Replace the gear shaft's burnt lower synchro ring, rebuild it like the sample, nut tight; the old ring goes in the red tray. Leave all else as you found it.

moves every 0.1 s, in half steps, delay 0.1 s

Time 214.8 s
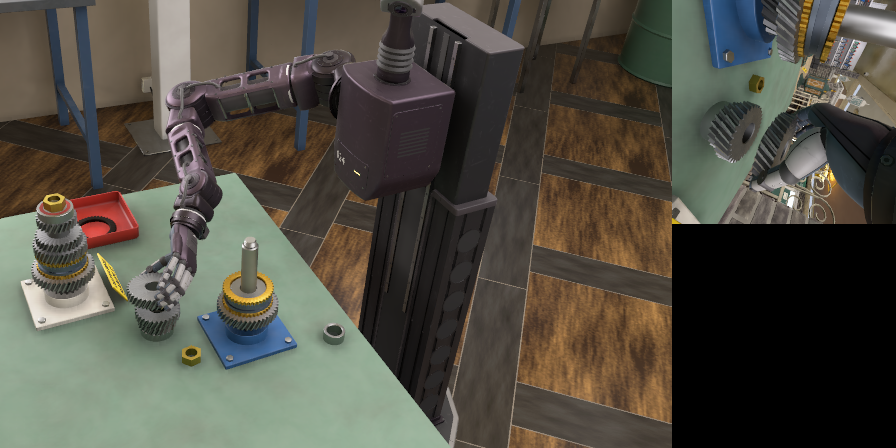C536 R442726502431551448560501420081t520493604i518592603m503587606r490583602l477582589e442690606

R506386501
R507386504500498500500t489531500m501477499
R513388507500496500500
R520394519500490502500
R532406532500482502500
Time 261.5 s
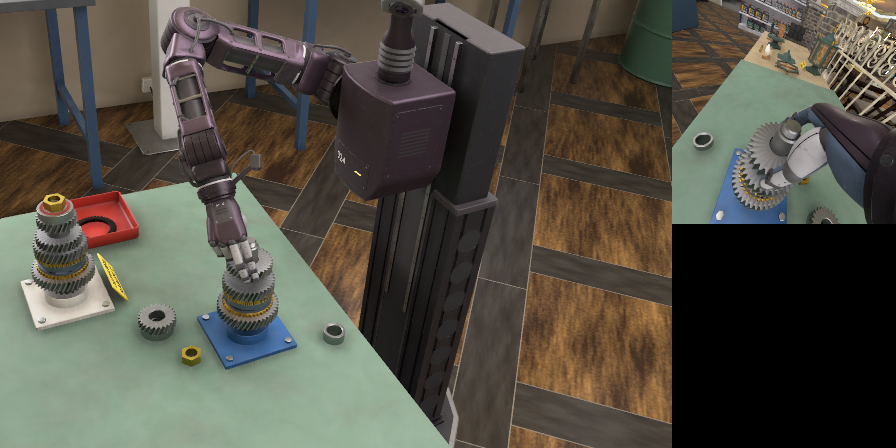C536 R483712504534594503517497402073t512499605i520585606m505583606r492535547l482535543e446645584

R502520500e499508494
R502514500e499508496
R504506501e501502496
Re500500498
hold
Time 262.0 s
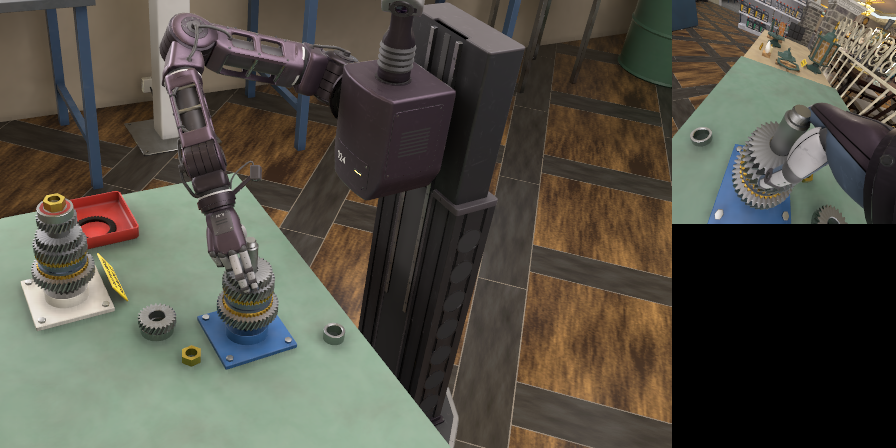C536 R483716504534594502517496402073t513499605i520585606m505583605r491536547l482535543e445648583

hold
R504504501t502533498i499485503m499486500
Rt501512501i500494501m500493500
Rt500499500i500501500m500501500
Rt500498500i500501500m500503500
Rt501498500m500504500
hold
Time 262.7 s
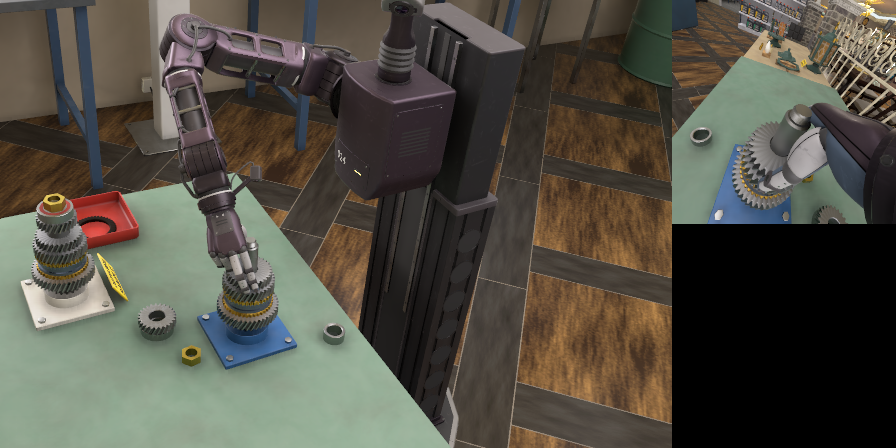C536 R483716504534594502517496402078t512496605i520587605m505585605r491536547l482535543e445648583

hold
hold
Ri500498501
hold
Ri499498501
Ri499498501
R502500500
Rt500501500
Ri500497501
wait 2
Rt499500500
hold
R502500500500498500500t500501500e495514505
Rt500502500e487536514
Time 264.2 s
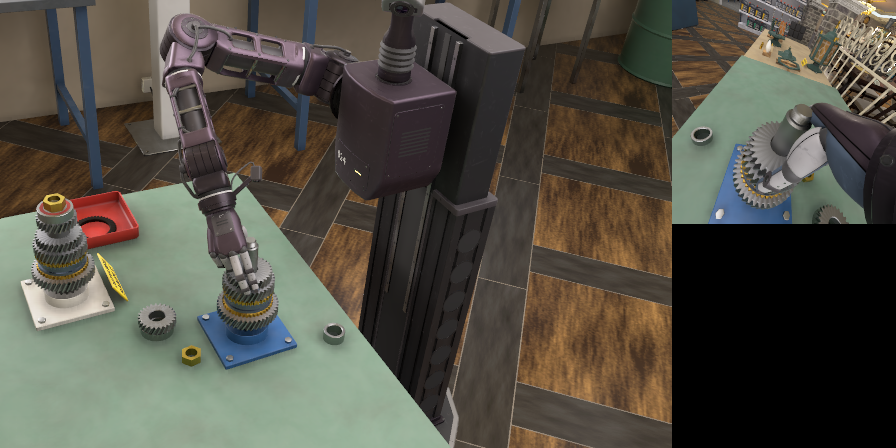C536 R483717504534594503517496402080t513495604i520587605m505588605r491536547l482535543e445648583

Rt500499500e484550517
Rt500499500e486556515
Re489562514
Ri499497501e491560512
Rt500499500
